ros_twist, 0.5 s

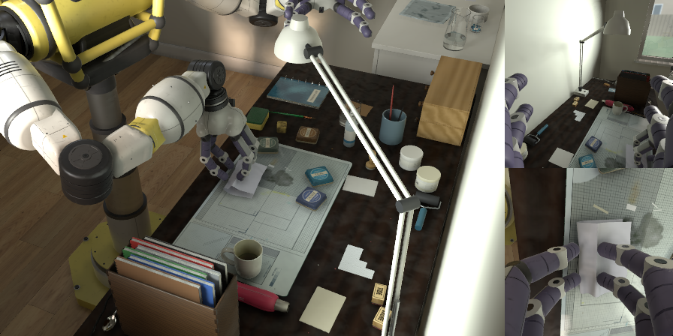R 535 57 790, 20 8 -98, 91 35 22, 29, tips 29 -27 235, 29 27 234, -29 27 234, -29 -27 234. L 663 350 1210, 61 -79 -7, -79 -61 3, 202, tips 29 117 235, 29 -117 234, -29 -117 234, -29 117 234. Camera 1443 -1003 1953, -48 60 -64, 79 61 -1

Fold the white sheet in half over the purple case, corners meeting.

right_twist: {linear: {x: -0.002, y: 0.000, z: -0.016}, angular: {x: 0.17, y: -0.45, z: 0.00}}
right_gripper: {position: 0.029}
right_thumb: {thumb_x: 0.000, thumb_y: 0.000, thumb_z: 0.000}
right_index: {index_x: 0.000, index_y: 0.000, index_z: 0.000}
right_middle: {middle_x: 0.000, middle_y: 0.000, middle_z: 0.000}
right_ring: {ring_x: 0.000, ring_y: 0.000, ring_z: 0.000}
left_twist: {linear: {x: 0.000, y: 0.000, z: 0.000}, angular: {x: 0.00, y: 0.00, z: 0.00}}
left_gripper: {position: 0.202}
left_thumb: {thumb_x: 0.000, thumb_y: 0.000, thumb_z: 0.000}
left_index: {index_x: 0.000, index_y: 0.000, index_z: 0.000}
left_middle: {middle_x: 0.000, middle_y: 0.000, middle_z: 0.000}
left_ring: {ring_x: 0.000, ring_y: 0.000, ring_z: 0.000}
